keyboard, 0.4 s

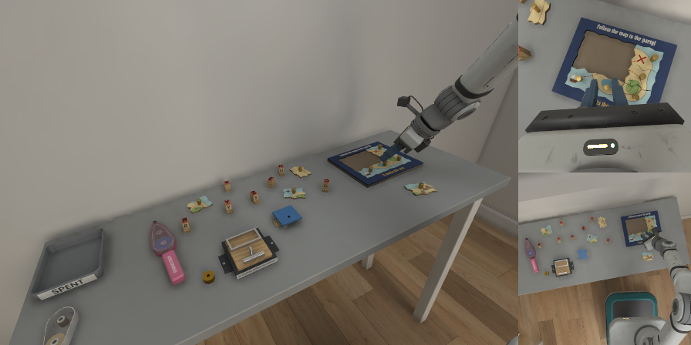R 354 412 695, -44 81 38, 66 0 75, 24. Camera 465, -5 53 84, 100 9 0

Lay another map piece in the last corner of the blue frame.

> a61 r28 s18 i1 e6
